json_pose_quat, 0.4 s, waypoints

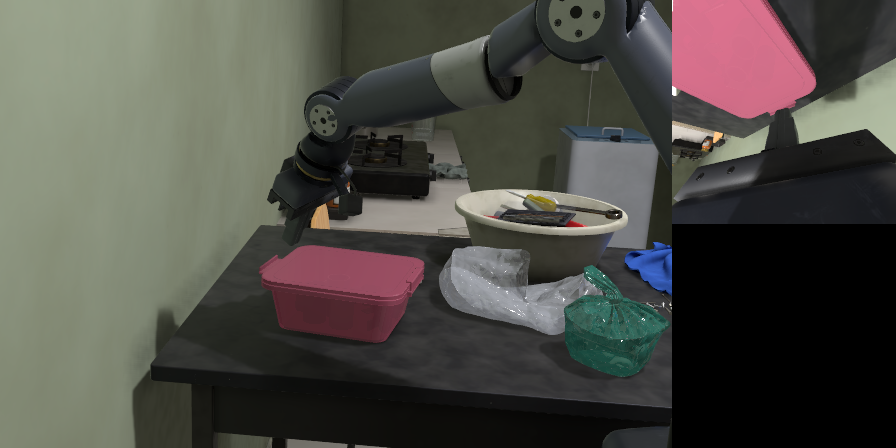R 457 555 888, 42 30 -86, -80 57 -19, 0. Camera -689 404 1206, 96 8 -25, 9 -100 4
{"arm": {"position": [0.457, 0.555, 0.888], "rotation": [0.267, -0.461, 0.846, 0.034], "gripper": 0.000}}

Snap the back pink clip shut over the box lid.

{"arm": {"position": [0.456, 0.604, 0.871], "rotation": [0.315, -0.543, 0.776, -0.056], "gripper": 0.001}}
